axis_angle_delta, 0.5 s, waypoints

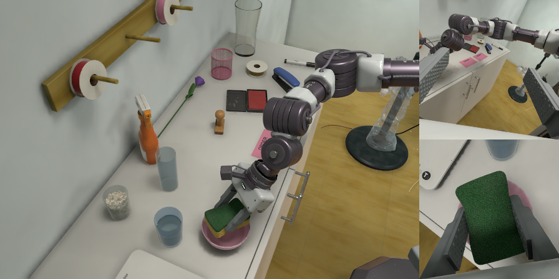R 672 -329 81, 57 -1 -82, -3 -100 0, 53. L 509 15 408, -27 -95 -12, -96 26 6, 104. Camera 895 84 846, -28 -63 -72, -91 41 0

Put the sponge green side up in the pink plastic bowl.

right position: 0.0 0.1 -2.4; rotation: -0.84 -0.47 0.27 0.2; gripper: 5.2
left position: 0.0 0.0 0.0
